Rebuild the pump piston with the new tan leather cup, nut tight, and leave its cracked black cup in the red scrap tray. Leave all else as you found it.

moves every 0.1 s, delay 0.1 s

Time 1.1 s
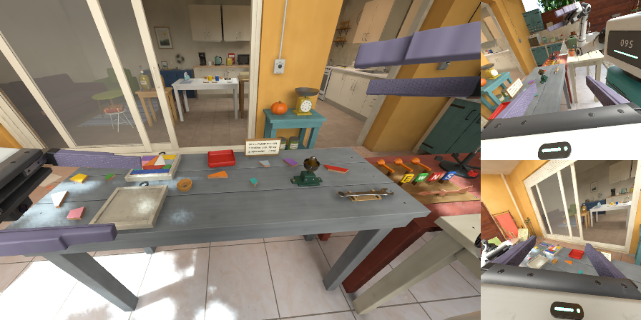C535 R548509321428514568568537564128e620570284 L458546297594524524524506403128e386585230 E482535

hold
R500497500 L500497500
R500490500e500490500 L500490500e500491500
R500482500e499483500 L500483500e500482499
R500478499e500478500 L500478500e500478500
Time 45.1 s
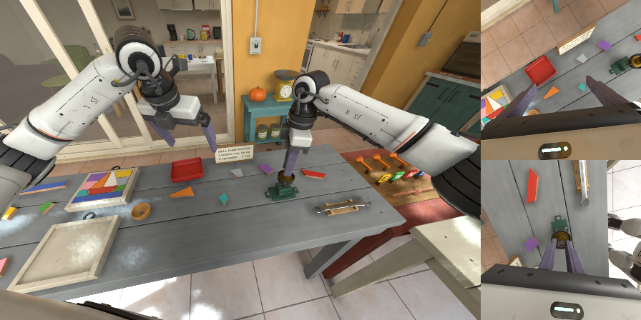C542 R540597346500600500483500401016e584541286 L464575351507594533598500479128e399549304 E513542

hold
hold
R500500500500500500494
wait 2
R500500500500478500500
R500500500500455500500
R500500500500448500500
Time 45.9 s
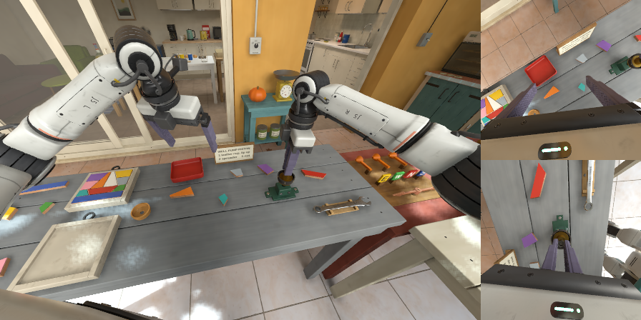C542 R539597346500600500497500400016e584541286 L464575351507594533598500479128e399549304 E513542

R500500501500448500500
R500500501500447500500
R500500502500447500500
R500500502500447500500
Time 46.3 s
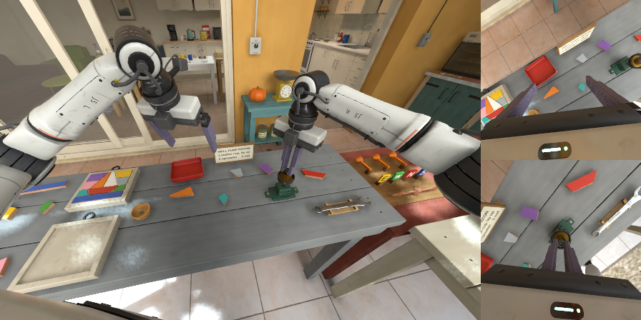C542 R540597346500600499570500429016e584540286 L464575351507594533598500479128e399549304 E513542

R499500503501448500500
R499500503501448501500
R498500503501447501500
R498500503501447501500
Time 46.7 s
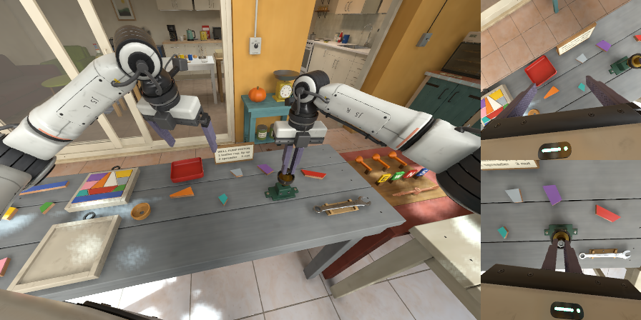C542 R540597345500600499599500511016e584539286 L464575351507594533598500479128e399549304 E513542

R497500503501447501500
R497500503500447501500
R496500503500447501500
R496500502501447501500
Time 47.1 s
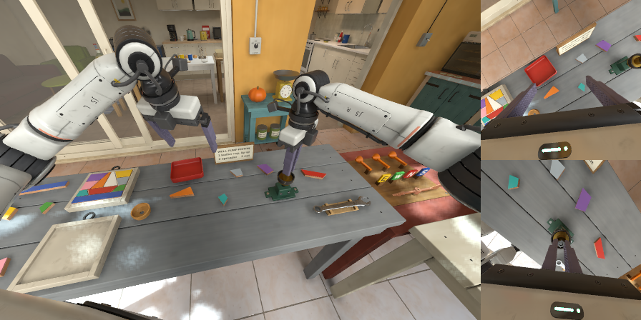C542 R541597346501600499560500580016e584539286 L464575351507594533598500479128e399549304 E513542

R495500502500447502500
R495500501500447501500
R495500501500447501500
R495500500500447501500
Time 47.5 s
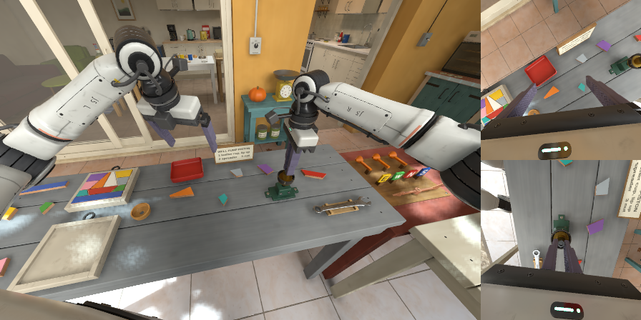C542 R541597346502600500484500599016e584538286 L464575351507594533598500479128e399549304 E513542

R495500500500447501500
R495500499499447501500
R495500499499451501500
R496498499499469501500
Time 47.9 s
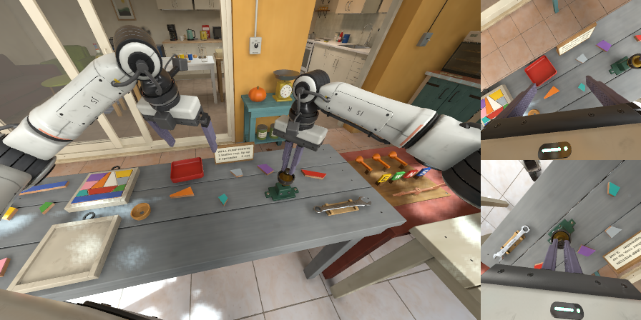C542 R540597346501600501423500564016e584537286 L464575351507594533598500479128e399549304 E513542

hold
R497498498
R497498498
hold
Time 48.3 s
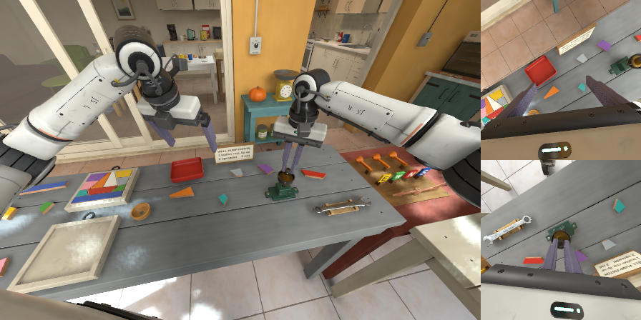C542 R540597346501600500409500541016e584537286 L464575351507594533598500479128e399549304 E513542

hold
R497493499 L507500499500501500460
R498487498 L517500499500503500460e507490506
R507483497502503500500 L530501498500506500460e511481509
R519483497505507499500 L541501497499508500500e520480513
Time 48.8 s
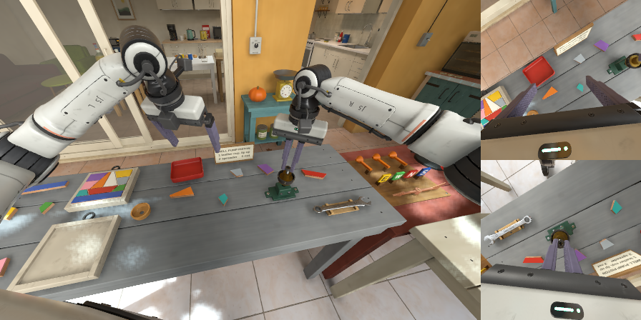C542 R540593346500600500409500541016e584535286 L468575351508594533597500477128e401547305 E513542

R534485495507509499500 L549502497499509500460e530486516
R545489492507510499500 L551503497500509500468
R550493491507511499500 L550504496500510500500
R550496491508511499500 L550504497500510500500
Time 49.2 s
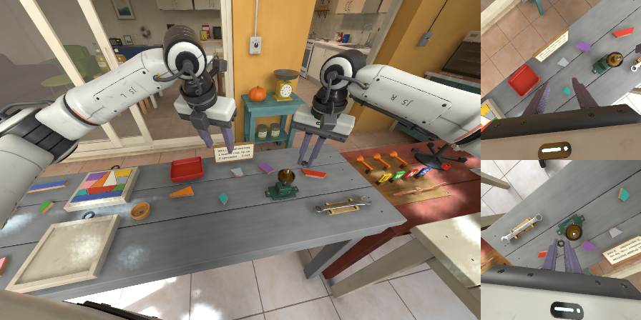C542 R554586344502599510415497552016e598533279 L488576350511595531594500465056e413540312 E513542

R550499491508511500500 L550505497500509500500
R549501491507510500500 L550506497500509500500
R546504492507509500500 L550507497500510499500
R539505493507509500500 L550508497500510499500
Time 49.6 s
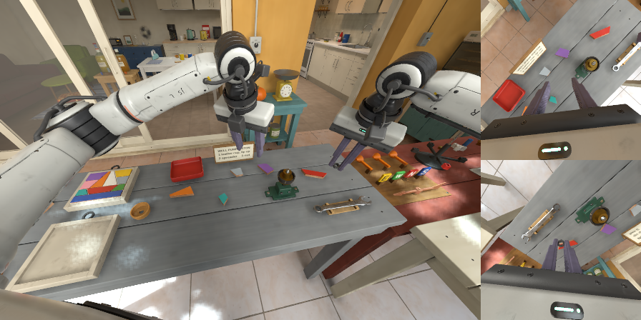C542 R576585340505597522424490565016e616534265 L511578348515595528587501452056e431540317 E513542

R527506495505507500500 L549510497501510499500
R515507498504505500500 L546513497501510499500
L538517498500510499500
R501501500 L527519499501508499500
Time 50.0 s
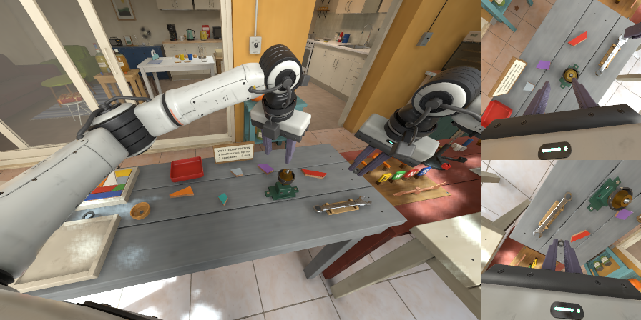C542 R589588338508595530432483571016e623537255 L533583347519595525579500438056e449541317 E513542

L514517499501505499500
L504513499
L500507500
hold
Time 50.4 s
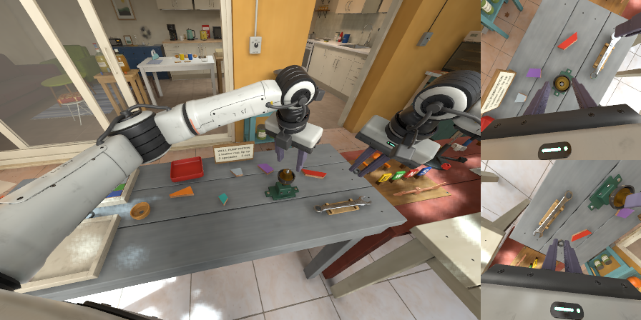C542 R589588337508595530432483572016e624537255 L540589346522595524573500432056e454544316 E513542

hold
hold
hold
L500506500500500500486
L500512500
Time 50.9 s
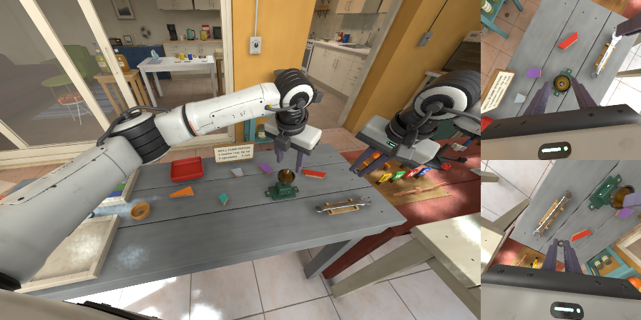C542 R589588337508595530432483572016e624537255 L540591346522594524573500432056e454544316 E513542

L500517500
L500518500
L500516500
L500511500
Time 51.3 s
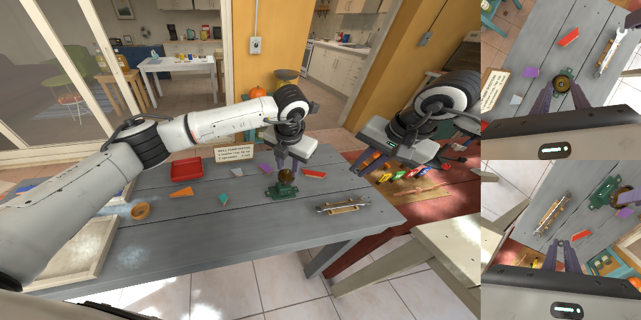C542 R589588337508595530432483572016e624537255 L540598346522595524573500432042e453548316 E513542

L500506499
hold
hold
L500500500500500500480
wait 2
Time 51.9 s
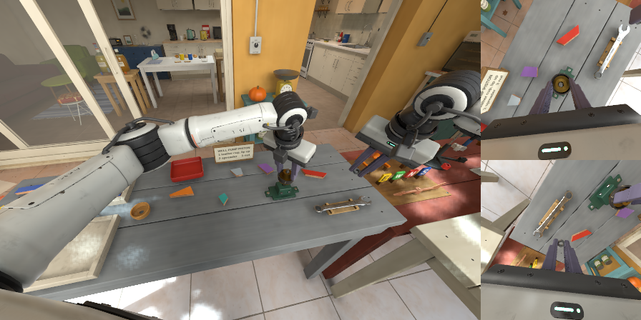C542 R589588337508595530432483572016e624537255 L540600346522594524573500432042e453549315 E513542

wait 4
L500500500500500500495
hold
hold
L500491501
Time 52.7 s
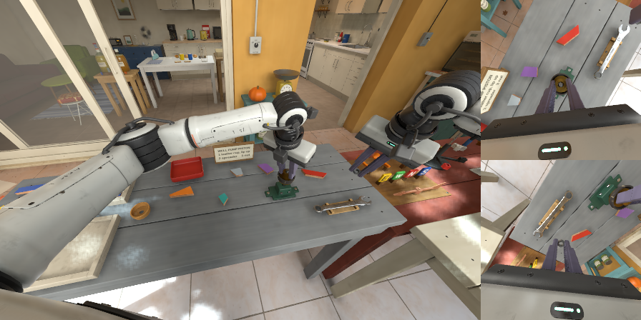C542 R589588337508595530432483572016e624537255 L540600346522594524573500432026e453549315 E513542

L500482501
L500473500
L499469500
L494474495
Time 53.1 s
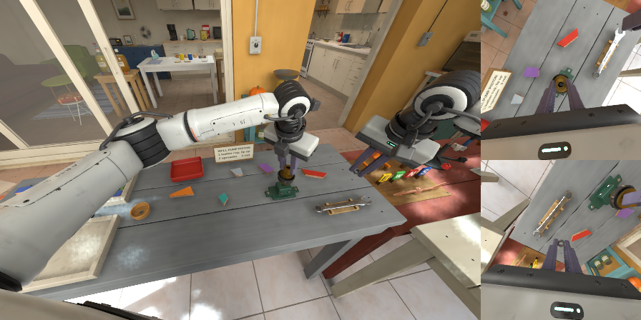C542 R589588337508595530432483572016e624537255 L540594346522595524573500432026e453546316 E513542

L487483488
L475494478500499500500
L465502471
L462511467499499500500
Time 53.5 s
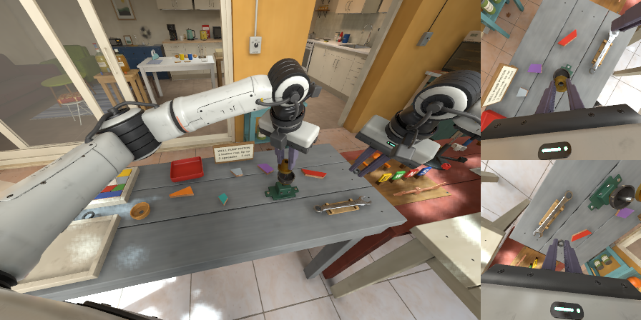C542 R589589337508595530432483571016e624537255 L536586342522594525574500432026e447543317 E513542

L463519468
L466529471499499501500
L471537474
L478543480499499500500
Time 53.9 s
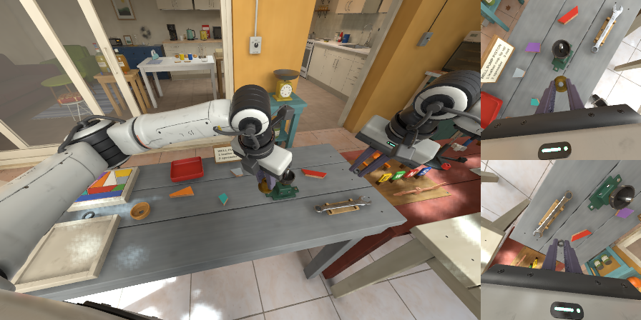C542 R589588337508595530432483571016e624537255 L520592329522594525575500433026e431549316 E513542

L484546486499499500500
L490542491
L496535495500499500500
L499524499
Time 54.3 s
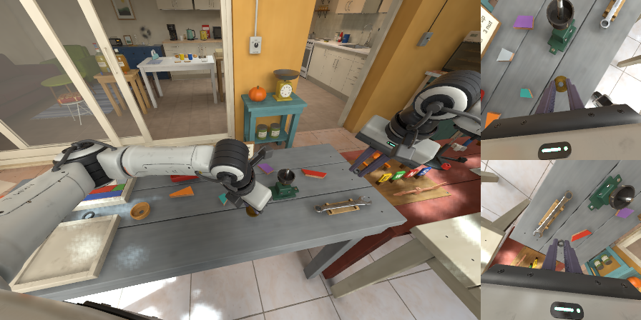C542 R589588337508595530432483572016e624537255 L511613320522594525576500434026e422560312 E513542

L499515500
L499507500
hold
hold
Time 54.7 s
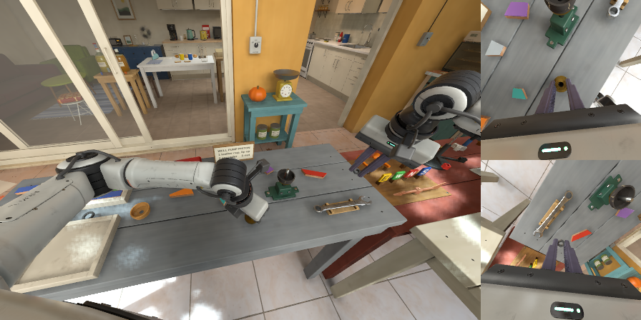C542 R589588337508595530432483572016e624537255 L510621320521594525576500435026e421564310 E513542

hold
hold
L501500500500500500520
hold
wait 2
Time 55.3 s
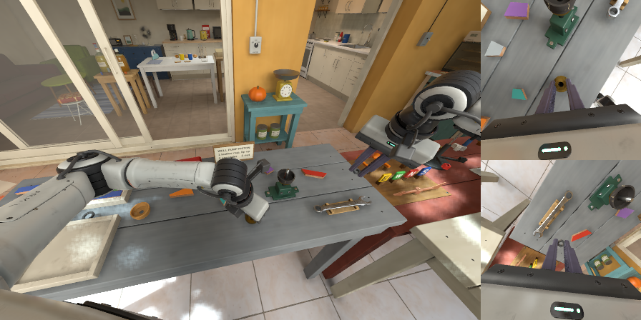C542 R589588337508595530432483572016e624537255 L510621320521594525576500435028e421564310 E513542

hold
hold
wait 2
L499492500
L500482500500500500530
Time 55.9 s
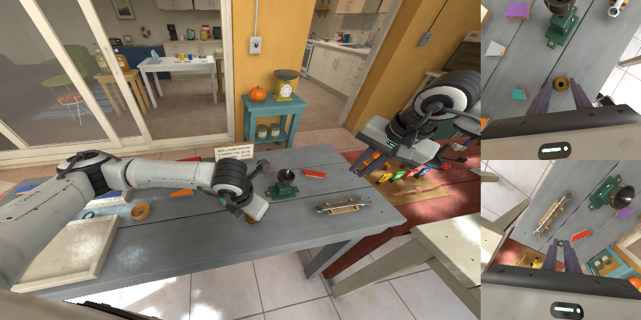C542 R589588337508595530432483572016e624537255 L510621320521594525576500435046e421564310 E513542

L501471501
L504462503500501500500
L511458509
L519458516500501500500
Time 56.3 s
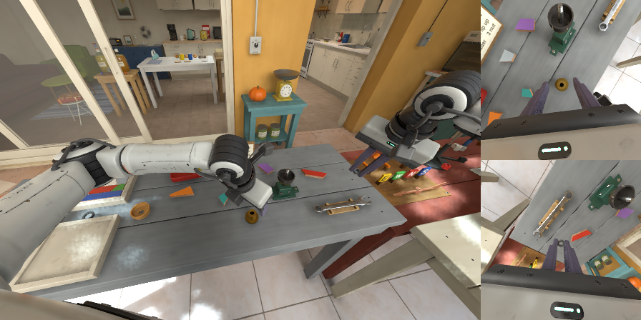C542 R589588337508595530432483572016e624537255 L512607321522594525576500434074e423558312 E513542

L527465523
L533473529501501500500
L537481532
R500500500500500501500 L538488533501501499500
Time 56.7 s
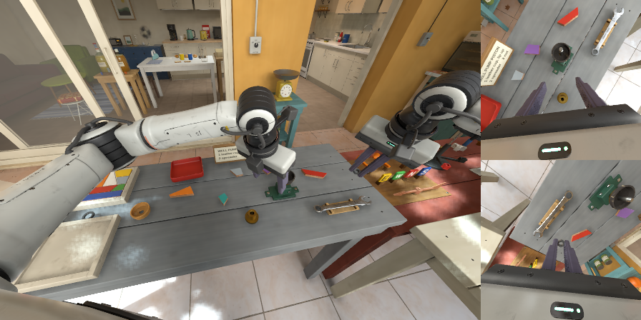C542 R589588337508595530432483572016e624537255 L524592332522594525575500433076e435549316 E513542

L536496532
L531503528501501499500
L521511519
L510517510502501499500
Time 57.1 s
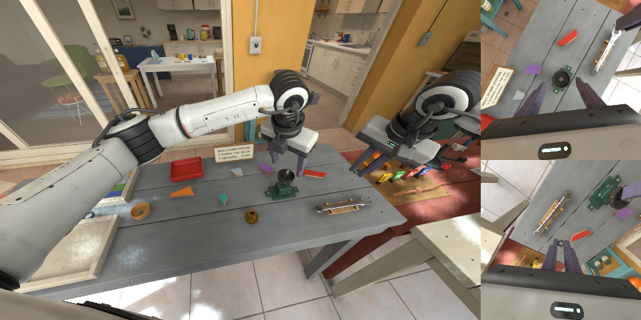C542 R589588337507595530432483572016e624537255 L538591344523594524574500432076e450545316 E513542

L503524504
L500527502
L500522501
L500516500
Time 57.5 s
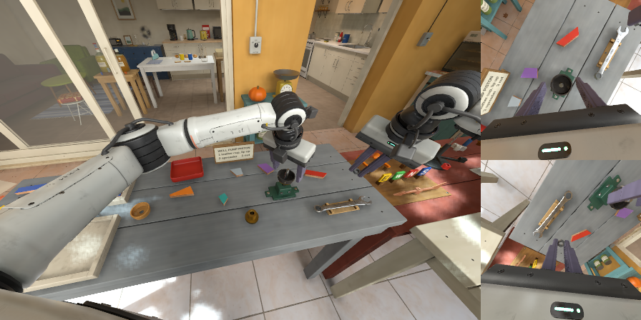C542 R589588337507595530432483572016e624537255 L541600347523594525573500432076e452550315 E513542

L500508500
L500503500
hold
L500500500500500500476
hold
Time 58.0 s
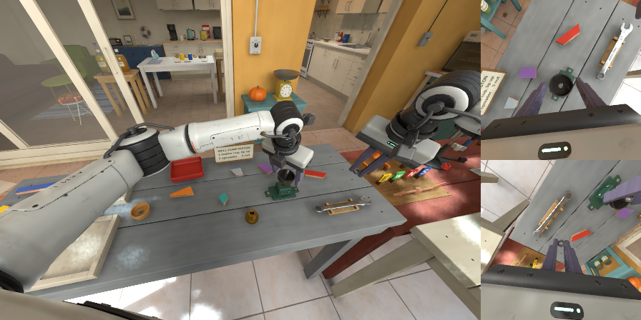C542 R589588337507595530432483572016e624537255 L541605347524594525573500432076e452552315 E513542

hold
hold
hold
hold
hold
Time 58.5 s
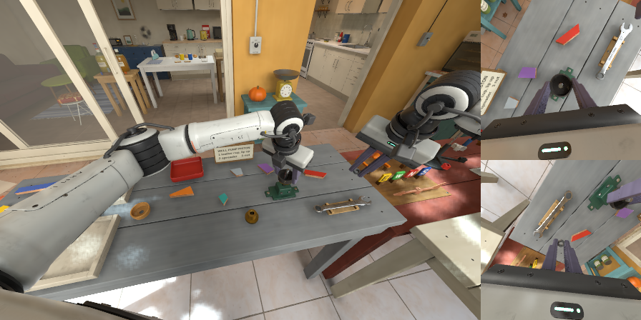C542 R589588337507595530432483572016e624537255 L541604347524594525573500432054e452552315 E513542

hold
L499492500
L499484500
L500475500
L499470500
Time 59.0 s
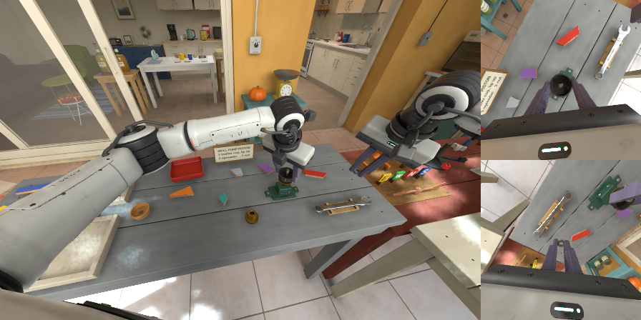C542 R589588337507595530432483572016e624537255 L541601346524594525573500432054e452550315 E513542

L495474501500498500500
L489483503499496500500
L475490507499493500500
L461494510499491500500
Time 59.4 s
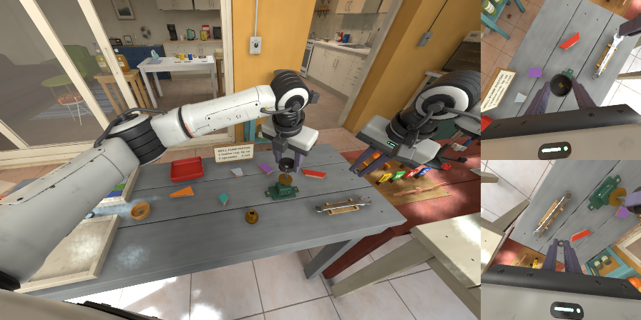C542 R589588338507595530432483572016e624537255 L538590347523594526575500434054e451545316 E513542

L452497512499490501500
L449499513499490501500
L449501513499491501500
L450502513499491501500
